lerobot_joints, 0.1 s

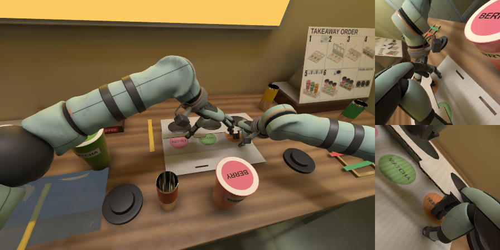R joints 38 91 -30 126 76 -74 82, 491 -340 14, 0 0 -100, 100 -9 0, 24, tips 13 21 104, 18 58 106, 4 58 105. L joints 101 13 -58 73 115 -80 6, 461 -196 111, 0 -1 -100, 9 100 -1, 81, tips 13 24 95, 18 -103 96, 4 -103 97. Torso joints 164. Base. Head -17 31. Camera 199 -28 432, 68 -25 -69, -29 -96 7
{"right_j1.pos": 37.9, "right_j2.pos": 90.6, "right_j3.pos": -29.7, "right_j4.pos": 125.9, "right_j5.pos": 75.8, "right_j6.pos": -74.0, "right_j7.pos": 82.4, "right_grip.pos": 30, "right_thumb_x.pos": 13.1, "right_thumb_y.pos": 21.1, "right_thumb_z.pos": 104.5, "right_index_x.pos": 17.8, "right_index_y.pos": 58.2, "right_index_z.pos": 105.5, "right_middle_x.pos": 3.7, "right_middle_y.pos": 57.8, "right_middle_z.pos": 105.0, "left_j1.pos": 100.7, "left_j2.pos": 13.3, "left_j3.pos": -57.6, "left_j4.pos": 73.4, "left_j5.pos": 114.9, "left_j6.pos": -80.1, "left_j7.pos": 5.7, "left_grip.pos": 100, "left_thumb_x.pos": 12.7, "left_thumb_y.pos": 24.4, "left_thumb_z.pos": 95.4, "left_index_x.pos": 17.9, "left_index_y.pos": -102.6, "left_index_z.pos": 96.0, "left_middle_x.pos": 3.7, "left_middle_y.pos": -102.7, "left_middle_z.pos": 97.1, "t1.pos": 164.0, "forward.pos": 0.0, "left.pos": 0.0, "turn_left.pos": 0.0, "pan.pos": -17.2, "tilt.pos": 30.9}

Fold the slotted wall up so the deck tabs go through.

{"right_j1.pos": 37.5, "right_j2.pos": 90.3, "right_j3.pos": -29.9, "right_j4.pos": 125.7, "right_j5.pos": 75.0, "right_j6.pos": -73.7, "right_j7.pos": 82.4, "right_grip.pos": 31, "right_thumb_x.pos": 12.9, "right_thumb_y.pos": 19.9, "right_thumb_z.pos": 105.0, "right_index_x.pos": 17.8, "right_index_y.pos": 57.7, "right_index_z.pos": 105.5, "right_middle_x.pos": 3.7, "right_middle_y.pos": 57.8, "right_middle_z.pos": 104.2, "left_j1.pos": 101.5, "left_j2.pos": 10.7, "left_j3.pos": -55.0, "left_j4.pos": 60.2, "left_j5.pos": 118.3, "left_j6.pos": -83.4, "left_j7.pos": -4.3, "left_grip.pos": 100, "left_thumb_x.pos": 12.6, "left_thumb_y.pos": 23.9, "left_thumb_z.pos": 95.9, "left_index_x.pos": 17.9, "left_index_y.pos": -102.4, "left_index_z.pos": 96.1, "left_middle_x.pos": 3.7, "left_middle_y.pos": -102.8, "left_middle_z.pos": 97.1, "t1.pos": 163.6, "forward.pos": -0.1, "left.pos": 0.1, "turn_left.pos": 0.0, "pan.pos": -17.2, "tilt.pos": 30.9}
